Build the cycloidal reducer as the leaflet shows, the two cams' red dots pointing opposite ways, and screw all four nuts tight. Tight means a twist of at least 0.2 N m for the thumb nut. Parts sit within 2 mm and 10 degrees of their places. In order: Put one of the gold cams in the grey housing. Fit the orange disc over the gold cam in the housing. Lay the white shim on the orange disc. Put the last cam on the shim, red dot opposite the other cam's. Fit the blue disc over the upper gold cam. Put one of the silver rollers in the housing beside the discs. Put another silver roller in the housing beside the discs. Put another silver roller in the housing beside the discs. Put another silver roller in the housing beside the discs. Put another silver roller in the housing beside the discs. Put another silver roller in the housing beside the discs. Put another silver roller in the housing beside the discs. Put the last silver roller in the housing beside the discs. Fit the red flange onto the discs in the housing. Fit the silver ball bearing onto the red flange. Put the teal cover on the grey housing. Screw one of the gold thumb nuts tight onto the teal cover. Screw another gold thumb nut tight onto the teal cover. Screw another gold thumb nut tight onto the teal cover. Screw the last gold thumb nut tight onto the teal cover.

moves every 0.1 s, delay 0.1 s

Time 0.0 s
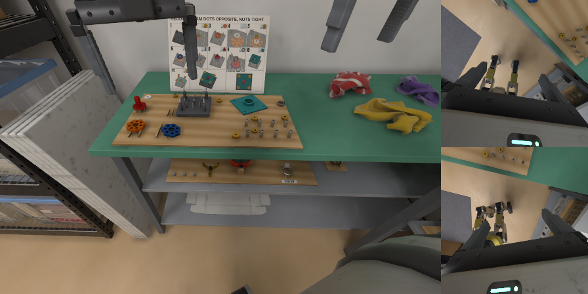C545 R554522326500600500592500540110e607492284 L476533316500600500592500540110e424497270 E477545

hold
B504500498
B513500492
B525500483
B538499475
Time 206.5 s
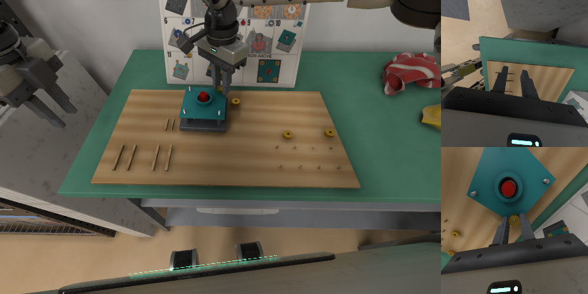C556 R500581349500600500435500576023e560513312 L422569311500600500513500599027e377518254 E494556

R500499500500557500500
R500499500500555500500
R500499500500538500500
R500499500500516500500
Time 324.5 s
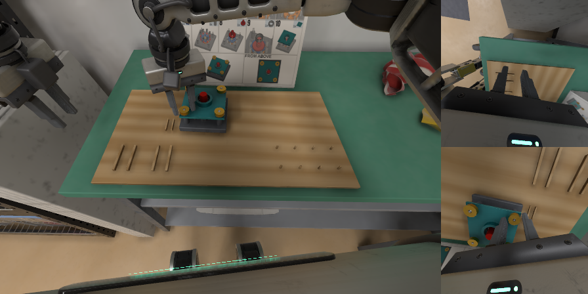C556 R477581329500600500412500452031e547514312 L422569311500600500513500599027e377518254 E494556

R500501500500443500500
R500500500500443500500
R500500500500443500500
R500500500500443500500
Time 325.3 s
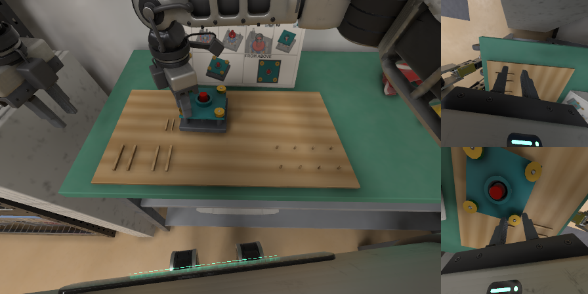C556 R477581329500600500548500412031e547519313 L422569311500600500513500599027e377518254 E494556

R501500500500443500500
R500500500500443500500
R500500500500443500500
R500500500500443500500
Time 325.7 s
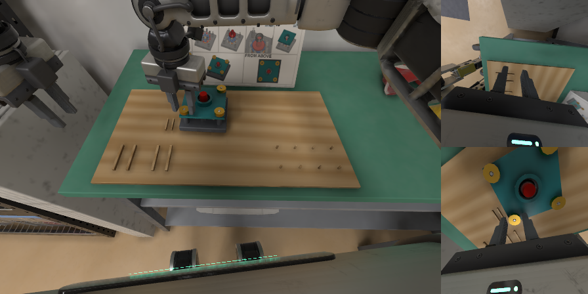C556 R477580329500600500599500488031e547519313 L422569311500600500513500599027e377518254 E494556

R500500500500443500500
R500500500500444500500
R500500500500460500500
R500500500500482500469
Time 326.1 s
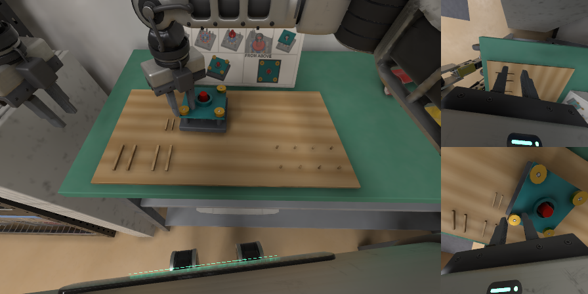C556 R477580329500600500577500563031e548521313 L422569311500600500513500599027e377518254 E494556

hold
hold
hold
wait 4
R500501500
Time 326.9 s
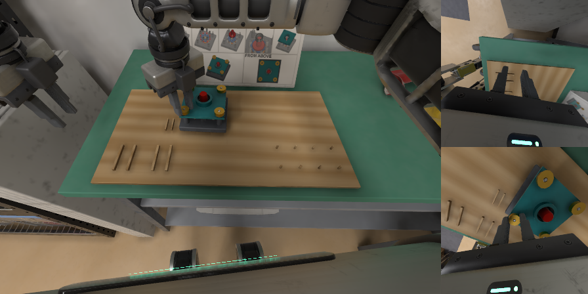C556 R477580329500600500572500569022e548521313 L422569311500600500513500599027e377518254 E494556

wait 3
R500501500500523500500
R500501500500546500500
R500501500500555500500
R500502500500556500500
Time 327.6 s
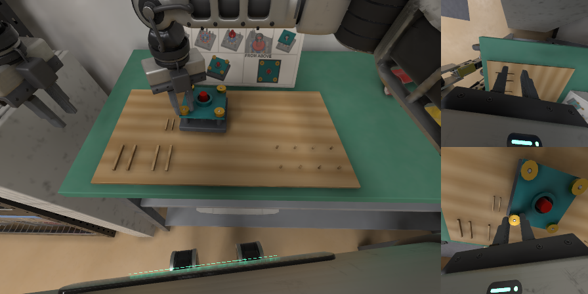C556 R477580329500600500594500533022e548521313 L422569311500600500513500599027e377518255 E494556

R500502500500557500500e500494499
R500502500500557500500
R500502500500556500500
R500502500500556500500
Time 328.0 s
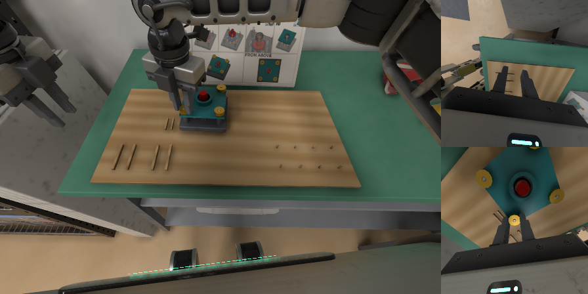C556 R477580329500600500588500453022e547518313 L422568311500600500513500599027e377518255 E494556

R500502500499556500500
R500502500500556500500
R500502500500557500500
R499502500500557500500
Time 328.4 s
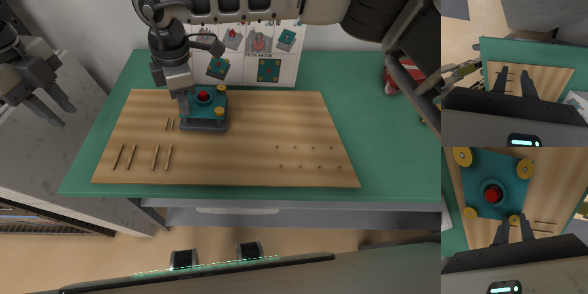C556 R477580329500600500535500406022e547517313 L422568311500600500513500599027e377518255 E494556

R499502500500556500500
R499502500500556500500
R500502500500556500500
R500502500500556500500e499492499
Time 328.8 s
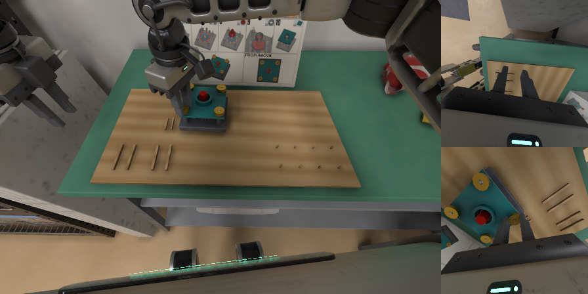C556 R477580329500600500446500416022e547516312 L422568311500600500513500599027e377518255 E494556

R499501500500557500500
R499501500500557500500
R499501500500556500500
R500501500500556500500
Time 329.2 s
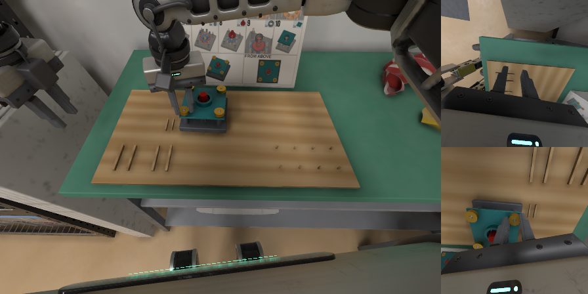C556 R477581330500600500403500474022e546514312 L421570313500600500514500599027e376519256 E494556

R500501500500556500500
R500501500500556500500
R500501500500557500500
R500501500500553500500
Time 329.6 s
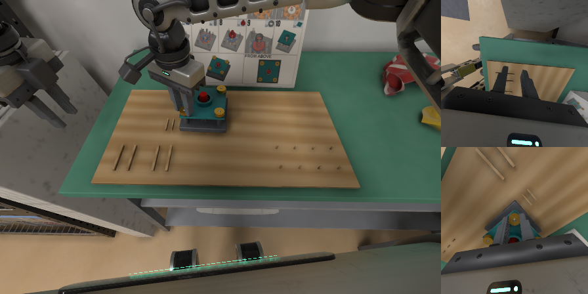C556 R477581329500600500421500561022e546511311 L422569311500600500513500599027e377518255 E494556

R500501500500534500500
R500501500500514500500
hold
hold
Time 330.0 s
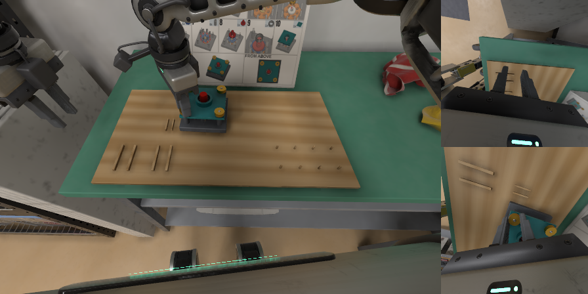C556 R477581329500600501450500587023e545509311 L422569311500600500513500599027e377518254 E494556

hold
R500501500500502500515
R500501500500501500508
hold
hold
